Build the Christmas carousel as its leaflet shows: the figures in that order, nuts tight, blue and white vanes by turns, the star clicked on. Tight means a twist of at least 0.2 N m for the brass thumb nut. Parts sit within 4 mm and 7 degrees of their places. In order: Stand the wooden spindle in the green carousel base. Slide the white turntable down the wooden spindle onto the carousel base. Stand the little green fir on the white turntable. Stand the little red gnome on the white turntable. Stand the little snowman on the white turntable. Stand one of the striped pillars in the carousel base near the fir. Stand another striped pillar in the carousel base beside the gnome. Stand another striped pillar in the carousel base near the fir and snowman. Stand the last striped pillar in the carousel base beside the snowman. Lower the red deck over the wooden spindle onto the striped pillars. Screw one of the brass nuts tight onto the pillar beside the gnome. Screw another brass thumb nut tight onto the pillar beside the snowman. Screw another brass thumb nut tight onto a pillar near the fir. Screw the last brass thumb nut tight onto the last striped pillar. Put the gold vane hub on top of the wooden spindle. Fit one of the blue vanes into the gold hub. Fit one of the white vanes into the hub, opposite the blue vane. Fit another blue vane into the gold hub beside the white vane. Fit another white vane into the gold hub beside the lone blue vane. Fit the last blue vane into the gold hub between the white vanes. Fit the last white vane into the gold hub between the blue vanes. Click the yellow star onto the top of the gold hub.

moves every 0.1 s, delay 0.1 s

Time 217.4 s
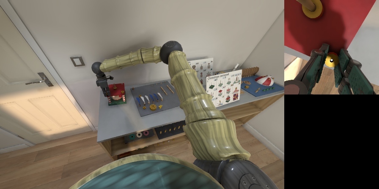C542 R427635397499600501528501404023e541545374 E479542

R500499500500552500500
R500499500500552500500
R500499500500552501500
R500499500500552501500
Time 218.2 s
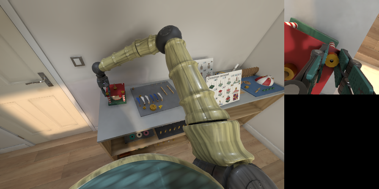C542 R427635397499600500404499472023e534529367 E479542

R500498500501555501500
R500498500501555500500
R500498500500556500500
R500497501500556500500
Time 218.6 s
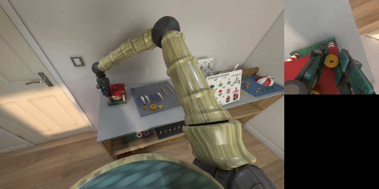C542 R427636397499600501414499551024e528521363 E479542

R500497500501551500500
R500497500501544500500e488486489
R500498501501529500500
R500498501500512500500
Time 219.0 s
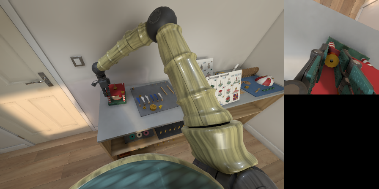C542 R427636397499600501467499594024e522515358 E479542

hold
hold
R501497500500502500512
hold
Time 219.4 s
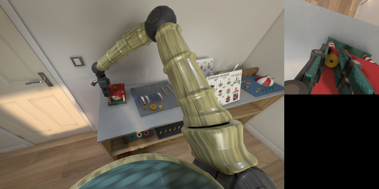C542 R427636397499600501472499596024e521514357 E479542

hold
hold
hold
hold
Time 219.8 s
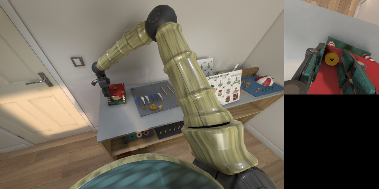C542 R427635397499600501473499596036e522514357 E479542

R500496500
R500483500501499500500
R503470501501497500500
R512461504500490500500
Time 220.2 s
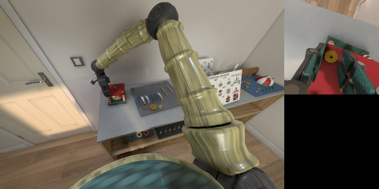C542 R428630397499600502472498596036e522512356 E479542

R524461507499481500504
R536474512499471500500
R542489515499465499500
R545502516499463499500
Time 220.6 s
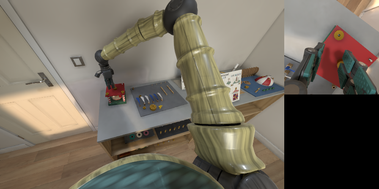C542 R442616402499600501436498577040e542508358 E479542

R545509515499463499500
R545513515500463499500
R545514515500463499500
R545516514499462499500
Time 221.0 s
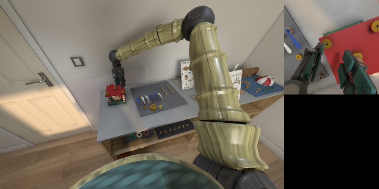C542 R460620408499600501407499537040e558514362 E479542

R545517515499462500500
R545519515499463500500
R544522515500464500500
R540525514500466500500
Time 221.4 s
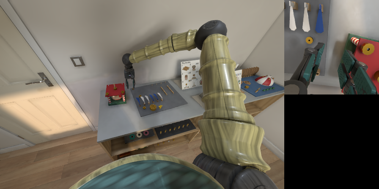C542 R480628415499600500402499481040e577525365 E479542

R536529511500470499500
R529533509500475499500
R522535507500481500500
R514533505500488500500
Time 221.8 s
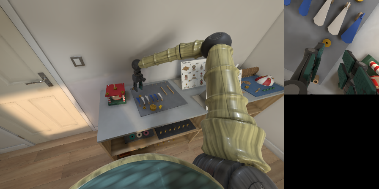C542 R494642420499600500419499442040e589535366 E479542

R509529502500493499500
R503521500
R500513500
R500506500500500500500
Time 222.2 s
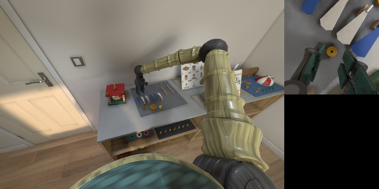C542 R498653421500600500425500434040e591542368 E479542

hold
hold
hold
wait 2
Re505506500
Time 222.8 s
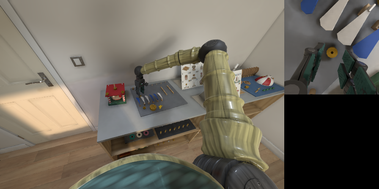C542 R498654421500600499425500434040e590543368 E479542

R499500499e511517501
Re514525502
Re513526502
Re513526501
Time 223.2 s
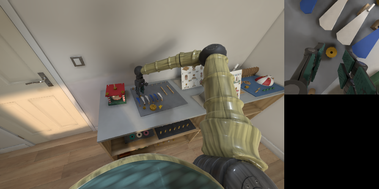C542 R498654421500600500425500434040e594549369 E479542

Re512528501
Re512527500
Re510527500
Re508526500
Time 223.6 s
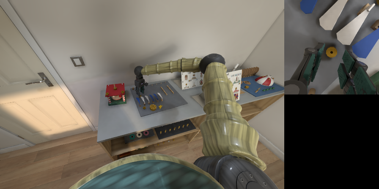C542 R498654421500600500425500434040e599561369 E479542

R499500499e508525499
R499500499e507527499
Re506528499
Re505525499
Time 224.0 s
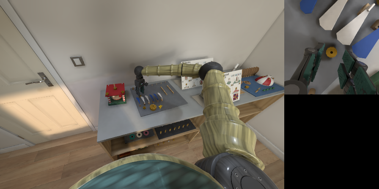C542 R498654421500600500425500434040e603572369 E479542

Re504517498
hold
hold
hold
